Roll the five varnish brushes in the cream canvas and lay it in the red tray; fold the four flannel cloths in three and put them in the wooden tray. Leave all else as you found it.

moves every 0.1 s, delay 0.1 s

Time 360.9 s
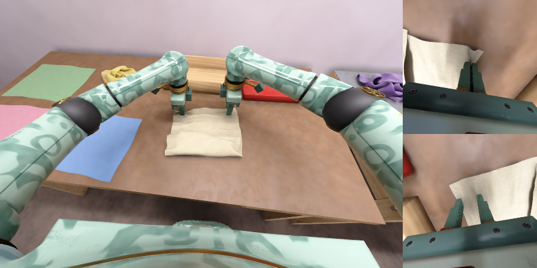C558 R528621351500600501493501400028e578562297 L482624350500600500506500600002e427572302

R500511504
R500509502
hold
R500502499500500500494
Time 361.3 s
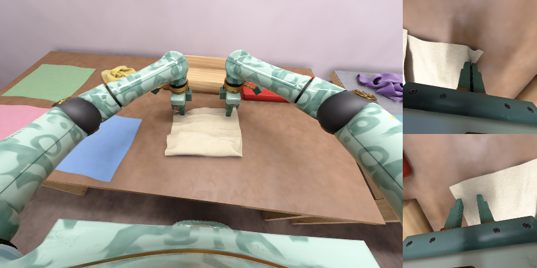C558 R528624352500600501493501400028e576564297 L482624351500600500506500600003e427572302

hold
R500503498500500500494
hold
R500503498500500500496
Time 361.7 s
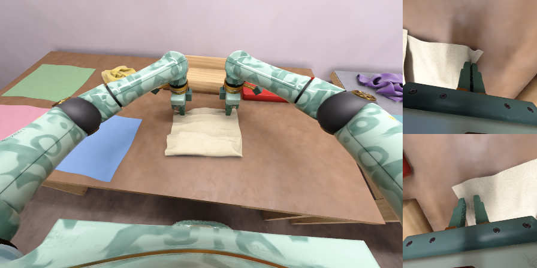C558 R528624352500600502493502400017e576564297 L482624351500600500506500600003e427572302

R500503498
R500503497499500500496
hold
R501503497499500500497
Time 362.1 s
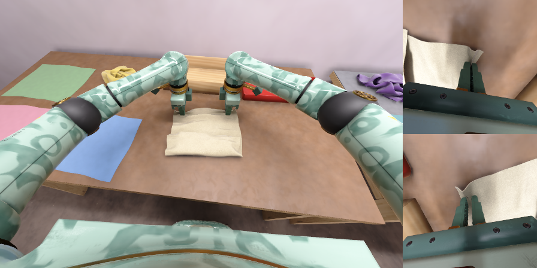C558 R528624352500600502494502400009e576564297 L482624351500600500506499600003e427572302

hold
R500503497500500500497
R500503497
R500503497
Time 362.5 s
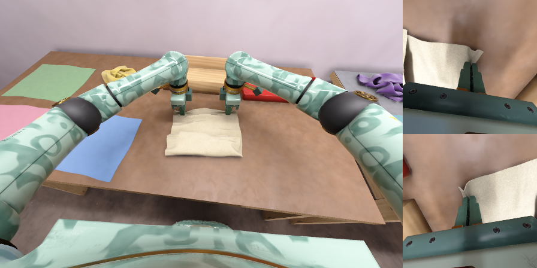C558 R528624351500600502494502400002e577564297 L482624351500600500506500600003e427572302

R500503498499500500504
R500503498
hold
hold
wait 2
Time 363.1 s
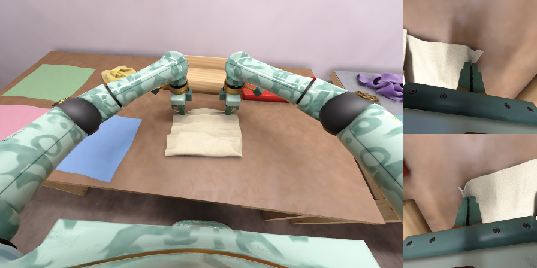C558 R528624351500600502494502400002e577564297 L482624351500600500506500600003e427572302

R500494497 L499495498500500500500
R500485496500500500500 L499486497502500500500
R500478495502500500500 L500479496503500500500
R500476494503500500500 L500478494503500500500
R499477491503500500500 L500479492503500500500
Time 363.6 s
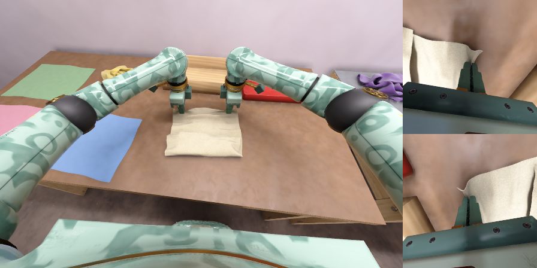C558 R528618349500600503493503400002e581560297 L482618349500600503506497600002e424569302

R499477490504500500500 L500478490504500500500
R499477486504500500500 L500477487504500500500
R500477483504500500500 L500477484504500500500
R499478481505500499500 L499479482505500499500
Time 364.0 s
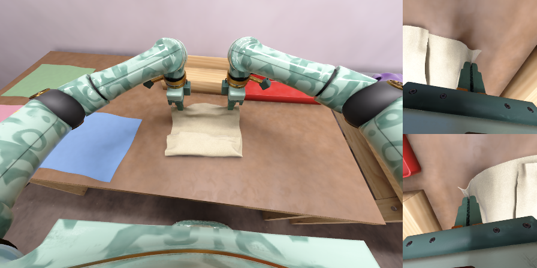C558 R528610345500600509493509401002e586556296 L482610345501600509506491599002e420566302

R498479480505500499500 L499480480505500499500
R498480477505500500500 L500480478505500500500
R499480475505499500500 L500480476505500500500
R499482473505500500500 L500482474505500500500
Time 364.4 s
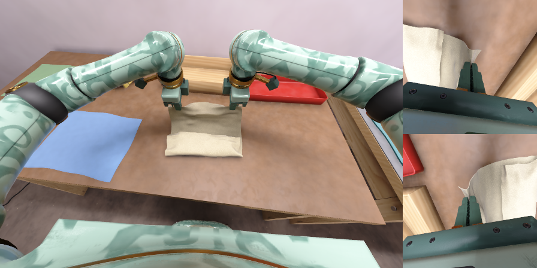C558 R527600335501598517494517402002e593550294 L482601336501599517506483598002e413560302

R498484472505500499500 L499484472505500500500
R498488470505500499500 L499488471505500500500
R498492468505500500500 L500492470506500499500e492495498
R498497468505500500500 L500497469506500499500e494498498
